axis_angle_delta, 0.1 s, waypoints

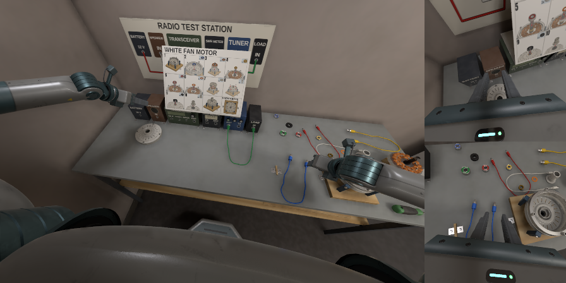R 480 -404 87, 50 -17 -85, -32 -95 0, 37. L 650 457 200, 65 -11 -75, -18 -98 -1, 37. Base. Camera 126 12 666, 58 9 -81, 15 -99 0

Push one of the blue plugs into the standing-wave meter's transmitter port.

right position: 1.9 -0.4 -1.8; rotation: 0.62 -0.67 0.41 0.5
left position: 0.0 0.1 0.0
base: 0.0 -0.1 0.0
